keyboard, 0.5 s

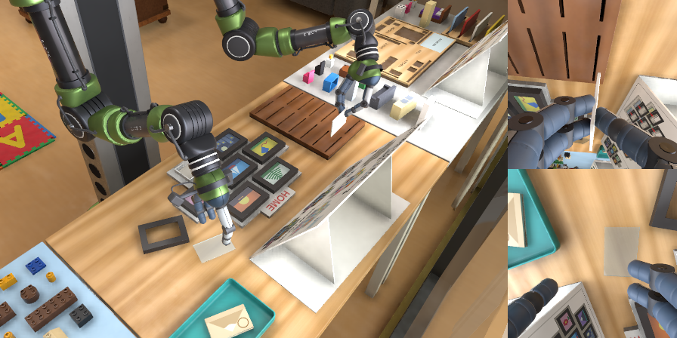R -54 717 539, 7 99 -11, -55 13 83, 62, tips 0 -40 146, 12 40 147, -12 39 147. L 283 716 954, -37 82 -43, 76 1 -65, 0, tips 0 8 144, 12 -5 146, -12 -5 146. Base. Camera 839, 2 71 71, 100 -4 0

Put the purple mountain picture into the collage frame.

R> d41 r7 w110 k13 q14 l8 L> a55 f4 s33 i4 q3 j16
